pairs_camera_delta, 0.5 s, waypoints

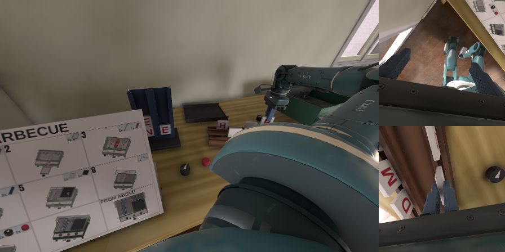R 390 -41 631, 1 82 58, 7 -57 82, 9. L -399 143 -55, -1 81 58, 64 -45 62, 110. Base. Head -50 36. Camera 1193, 0 -81 -59

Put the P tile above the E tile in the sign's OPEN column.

R: position x=-58 y=-61 z=-78 rotation rx=+0.2 ry=-2.4 rz=-1.3 grip=-8 | L: position x=+0 y=+0 z=+0 | base forward=+0 left=+0 turn_left=+0.0 | head pan=+0.1 tilt=-0.1
